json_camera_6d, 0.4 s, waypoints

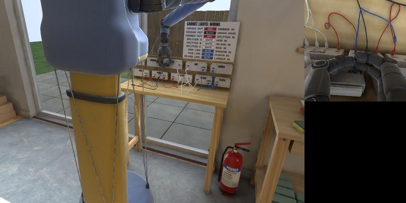R 109 -313 1797, 2 90 44, -93 -15 34, 1, tips 0 -13 160, 15 9 160, -15 11 161. Camera 1377, 1 -93 -37
{"arm": {"position": [0.109, -0.313, 1.797], "rotation": [-0.370, 0.418, -0.829, -0.929, -0.149, 0.339], "gripper": 0.001, "thumb": [0.000, -0.013, 0.160], "index": [0.015, 0.009, 0.160], "middle": [-0.015, 0.011, 0.161]}}

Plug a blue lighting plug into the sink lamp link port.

{"arm": {"position": [0.109, -0.313, 1.797], "rotation": [-0.369, 0.419, -0.830, -0.929, -0.148, 0.338], "gripper": 0.000, "thumb": [0.000, 0.004, 0.147], "index": [0.015, -0.005, 0.152], "middle": [-0.015, -0.005, 0.152]}}
